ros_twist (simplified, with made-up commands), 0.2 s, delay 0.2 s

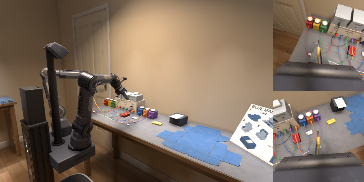R 461 -227 246, 59 -17 -79, -27 -96 0, 12. L 465 219 245, 60 15 -79, 25 -97 0, 12. Base. Camera -445 -1114 560, 74 64 -20, 65 -76 1

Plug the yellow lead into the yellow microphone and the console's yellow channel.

right_twist: {linear: {x: 0.000, y: 0.000, z: 0.000}, angular: {x: 0.00, y: 0.00, z: 0.00}}
right_gripper: {position: 0.000}
left_twist: {linear: {x: 0.000, y: 0.000, z: 0.000}, angular: {x: 0.00, y: 0.00, z: 0.00}}
left_gripper: {position: 0.000}
cmd_vel: {linear: {x: -0.013, y: 0.069}, angular: {z: -0.01}}
